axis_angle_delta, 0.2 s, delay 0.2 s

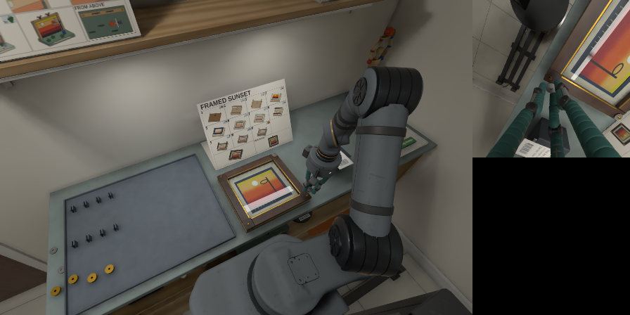R 307 -325 75, 0 0 -100, 26 97 0, 22. Base. Head -26 50. Camera 9 136 824, 58 -28 -77, -43 -90 0

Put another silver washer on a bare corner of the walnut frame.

position: -0.3 0.6 -0.5; rotation: 0.60 0.26 0.76 0.1; gripper: 1.3
base: 0.0 0.0 0.0
head: 0.1 0.0
